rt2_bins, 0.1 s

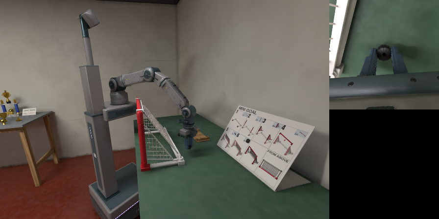R 142 -647 43, 0 0 -100, 100 -9 0, 25. Base. Camera -549 -1131 492, 69 68 -24, 69 -72 -4

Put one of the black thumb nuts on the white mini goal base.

0 121 126 144 128 128 133 255 128 128 128
